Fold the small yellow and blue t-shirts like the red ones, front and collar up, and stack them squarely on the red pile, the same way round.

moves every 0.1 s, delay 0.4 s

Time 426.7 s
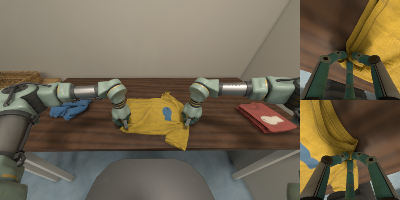C540 R554620339500600501550501413009t500489647i510506647m488508646e611542301 L464620336500600500550500586017t500514647i515491647m485490646e398554310 E500540

R498502498m505497499 L501502500t500494499i495503499m504503500
R498502499m505497499 L501502500t500495499i493504499m500501500
Rt500506497i490494494m507495496 L501503500t500496498i496503498m502503499
Rt500518490i475486482m521487484 L501503499t500485491i481511487m516512489
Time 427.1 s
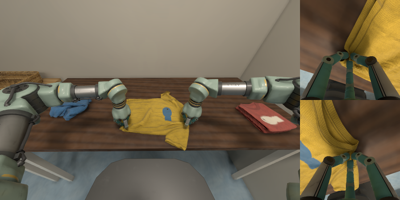C540 R554620339500600501550501413006t500489647i508505648m490506647e611542302 L464620336500600500550500586007t500508648i511494648m489492647e399554311 E500540

Rt500528481i464479467m532481470 Lt500473482i468519473m529519476
R499501499t500530478i461478461m535480465 Lt500467475i461523461m536523465
Lm534523466
hold
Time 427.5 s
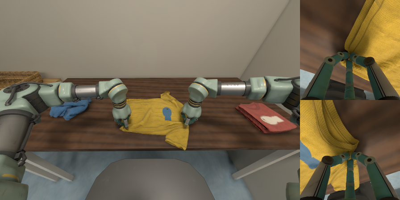C540 R553620339500600500550500413003t500490646i508505647m492505646e611542302 L465620336500600500550500586004t500507647i510494648m491492646e400554311 E500540

Lm533523467
R500499498 L500499498
R500495498 L499496498
R500490498 L499491498
R500483498 L499484498
R500478498e500486497 L500479498
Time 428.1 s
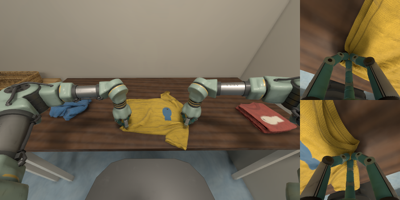C541 R553620338500600500550500413002t500491645i508505647m493504646e610542302 L465620336500600500550500586002t500506647i508494647m493492645e400554311 E500540

R500476498e498485498 L500475498
R500476498e498486498 L500476498
R499478498e498488498 L499478499
R499482498 L499483499
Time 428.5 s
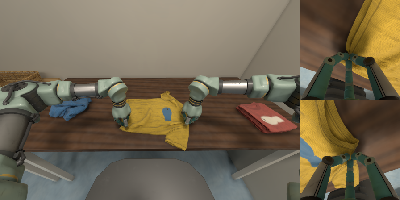C541 R553616338500600500550500413001t500491645i508505647m493504646e611539301 L465616335500600500550500586002t500506647i508494647m493492645e399551310 E500540

R499486499 L499486499
R500491499 L500490498
hold
R500497499
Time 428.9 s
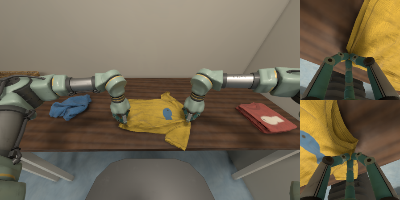C541 R553609338500600500550500413001t500491645i508505647m493504646e611535300 L465609335500600500550500586002t500506647i508494647m493492645e399547310 E500540

hold
hold
hold
hold
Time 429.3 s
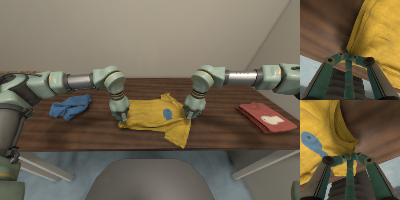C541 R553607338500600500550500413001t500491645i508505647m493504646e611533299 L465607335500600500550500586002t500506647i508494647m493492645e399545309 E500540

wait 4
R500493498500500501500 L499493499500500499500
R501485498500500503500 L498485499500500497500
R502475497500500505500 L497475499500500495500
R503469496500500506500 L497469498500500494500
R503463494500500507500 L497463497500500493500
R503460493500500507500 L497460496500500493500
R503458492500500507500i462478462 L497458496500500493500
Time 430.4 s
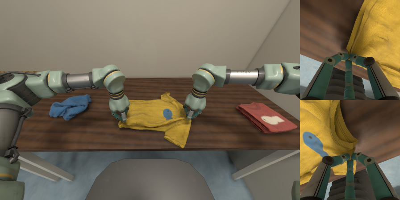C541 R553604337498600500550501413001t500491645i508505647m493504646e612532297 L464604335502600500550499586002t500506647i508494647m493492645e398543308 E500540

R503457491500500507500 L497458495500500493500
R503458490500500507500 L497458495500500493500
R503458490500500507500 L498458494500500493500
R502458489500500506500 L498458492500500493500
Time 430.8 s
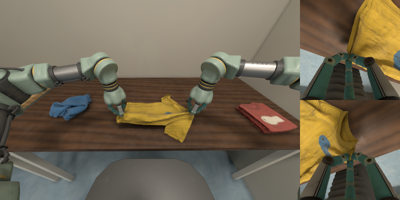C541 R554592336490599500550505413001t500491645i508505647m493504646e616528292 L464592334510600500550495586002t500506647i508493647m493492645e394539305 E500540

R502458489500500506500 L498458491500500494500
R501459487500500506500 L498458488500500495500
R501459486500500505500 L498459487500500495500
R502459485500500505500 L498459485500500494500
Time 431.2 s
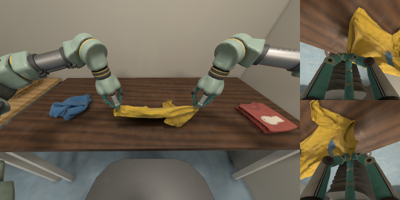C541 R555577333482598500549509413001t500491645i508505647m493504646e620524286 L463577333518598500549491587002t500506647i508493647m493492645e391533301 E500540

R502460484500500505500e502485487 L498460484500500494500
R501461483500500506500 L497461481500500494500
R501462481500500506500 L498462479500500494500
R501465477500500506500 L498465475499500494500
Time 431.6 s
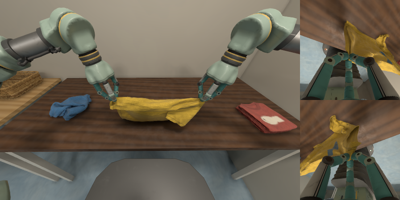C541 R555564329475597501548513413001t500491645i508505647m493504646e621520282 L463563329525597500549488587002t500506647i508493647m494492645e389528298 E500540

R501468472499500506500 L499468472500500494500
R501471468499500505500 L499472468500500495500
R501475465500500504500 L499475465500500496500
R501478462500499504500 L498478463499500496500
